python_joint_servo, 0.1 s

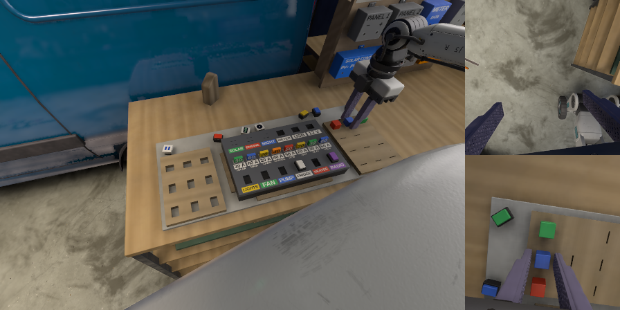R joints 68 85 -79 81 -90 79 -82, 386 -590 39, 0 0 -100, -98 21 0, 35. L joints 123 79 -94 111 -73 114 -133, 349 400 276, 0 0 -100, 20 -98 0, 128. Torso joints 286. Base. Head -28 53. Camera 135 -34 505, 53 -28 -80, -47 -88 0
right.servo_j([1.180, 1.483, -1.370, 1.411, -1.574, 1.381, -1.433])
right.gripper.move(0.035)
left.servo_j([2.145, 1.382, -1.649, 1.940, -1.277, 1.982, -2.322])
left.gripper.move(0.128)
torso.move(0.286)
base.move(0.000, 0.000, 0.000)
head.move(-0.487, 0.934)

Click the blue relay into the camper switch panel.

right.gripper.move(0.000)
head.move(-0.488, 0.933)
